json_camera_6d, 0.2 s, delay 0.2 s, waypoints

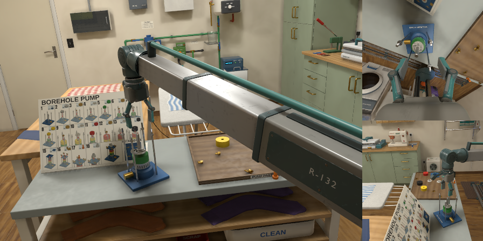R -141 5 1080, 8 93 35, 84 -25 48, 71. Camera 581, -8 -93 -35
{"arm": {"position": [-0.141, 0.005, 1.080], "rotation": [-0.532, -0.258, 0.807, 0.844, -0.248, 0.476], "gripper": 0.071}}

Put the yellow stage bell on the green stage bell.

{"arm": {"position": [-0.053, -0.021, 1.133], "rotation": [-0.531, -0.256, 0.808, 0.844, -0.247, 0.476], "gripper": 0.071}}
